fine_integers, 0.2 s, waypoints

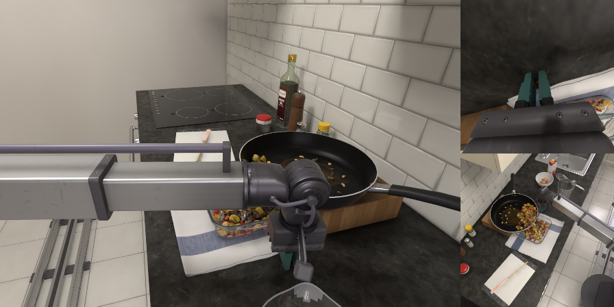R 810 -200 14, 1 5 -100, -97 23 0, 10. Camera 570 -540 458, 27 84 -47, 95 -30 1
80972,-19986,1399,-19280,24280,584,950

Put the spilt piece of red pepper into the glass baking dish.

80791,-20559,1599,-19141,24104,840,946
